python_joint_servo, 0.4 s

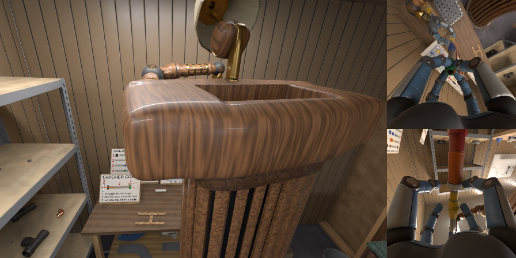R joints 66 28 -64 66 113 -102 -146, 591 -242 371, -3 100 0, -71 -2 71, 78, tips 0 -49 179, 49 0 179, 0 49 179, -49 0 179. L joints -3 107 -89 81 107 -94 80, 587 -234 761, 0 1 -100, -100 8 0, 22, tips 0 17 178, 19 5 178, -2 -25 179, -21 -2 177. Torso joints 745. Base. Camera -453 298 1127, 86 -33 -39, -33 -94 5
right.servo_j([1.160, 0.487, -1.116, 1.145, 1.972, -1.779, -2.545])
right.gripper.move(0.078)
right.move_thumb(0.000, -0.049, 0.179)
right.move_index(0.049, 0.000, 0.179)
right.move_middle(0.000, 0.049, 0.179)
right.move_ring(-0.049, 0.000, 0.179)
left.servo_j([-0.061, 1.873, -1.548, 1.407, 1.864, -1.646, 1.399])
left.gripper.move(0.022)
left.move_thumb(0.000, 0.017, 0.178)
left.move_index(0.019, 0.005, 0.178)
left.move_middle(-0.002, -0.025, 0.179)
left.move_ring(-0.021, -0.002, 0.177)
torso.move(0.745)
base.move(0.000, 0.000, 0.000)

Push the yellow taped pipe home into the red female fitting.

right.servo_j([1.163, 0.482, -1.117, 1.163, 1.970, -1.774, -2.532])
left.servo_j([-0.052, 1.899, -1.574, 1.415, 1.892, -1.620, 1.824])
left.gripper.move(0.007)
left.move_thumb(0.000, 0.000, 0.168)
left.move_index(-0.005, 0.000, 0.164)
left.move_middle(0.000, 0.003, 0.164)
left.move_ring(0.002, 0.000, 0.164)
